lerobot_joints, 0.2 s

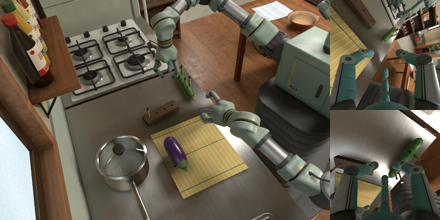R joints -31 126 32 95 -92 101 5, 449 -422 1030, -1 -1 -100, -97 23 1, 36, tips 0 -26 146, 22 13 147, -22 13 147. L joints 82 18 -72 101 -86 56 -42, 427 -166 1023, -18 -87 -47, -10 -46 88, 58, tips 0 37 147, 32 -19 147, -32 -18 147. Torso joints 278. Base. Camera 898 358 1770, -32 -60 -73, -83 55 -9
{"right_j1.pos": -30.9, "right_j2.pos": 126.1, "right_j3.pos": 32.1, "right_j4.pos": 95.2, "right_j5.pos": -91.6, "right_j6.pos": 101.0, "right_j7.pos": 4.6, "right_grip.pos": 25, "right_thumb_x.pos": 0.0, "right_thumb_y.pos": -26.0, "right_thumb_z.pos": 146.2, "right_index_x.pos": 22.4, "right_index_y.pos": 12.8, "right_index_z.pos": 146.5, "right_middle_x.pos": -22.4, "right_middle_y.pos": 12.7, "right_middle_z.pos": 146.8, "left_j1.pos": 82.0, "left_j2.pos": 17.6, "left_j3.pos": -72.5, "left_j4.pos": 101.0, "left_j5.pos": -85.8, "left_j6.pos": 56.3, "left_j7.pos": -41.7, "left_grip.pos": 41, "left_thumb_x.pos": 0.0, "left_thumb_y.pos": 36.9, "left_thumb_z.pos": 146.5, "left_index_x.pos": 32.1, "left_index_y.pos": -18.6, "left_index_z.pos": 146.7, "left_middle_x.pos": -32.1, "left_middle_y.pos": -18.3, "left_middle_z.pos": 146.7, "t1.pos": 277.8, "forward.pos": 0.0, "left.pos": 0.0, "turn_left.pos": 0.0}

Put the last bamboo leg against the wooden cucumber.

{"right_j1.pos": -41.1, "right_j2.pos": 134.2, "right_j3.pos": 37.4, "right_j4.pos": 84.9, "right_j5.pos": -87.0, "right_j6.pos": 97.6, "right_j7.pos": 4.6, "right_grip.pos": 25, "right_thumb_x.pos": 0.0, "right_thumb_y.pos": -26.1, "right_thumb_z.pos": 146.2, "right_index_x.pos": 22.0, "right_index_y.pos": 13.2, "right_index_z.pos": 146.7, "right_middle_x.pos": -22.5, "right_middle_y.pos": 12.8, "right_middle_z.pos": 146.7, "left_j1.pos": 82.0, "left_j2.pos": 17.6, "left_j3.pos": -72.5, "left_j4.pos": 101.1, "left_j5.pos": -85.8, "left_j6.pos": 56.2, "left_j7.pos": -41.6, "left_grip.pos": 41, "left_thumb_x.pos": 0.0, "left_thumb_y.pos": 37.1, "left_thumb_z.pos": 146.0, "left_index_x.pos": 32.2, "left_index_y.pos": -18.5, "left_index_z.pos": 146.3, "left_middle_x.pos": -32.5, "left_middle_y.pos": -18.1, "left_middle_z.pos": 146.2, "t1.pos": 277.5, "forward.pos": -0.1, "left.pos": 0.0, "turn_left.pos": 0.0}
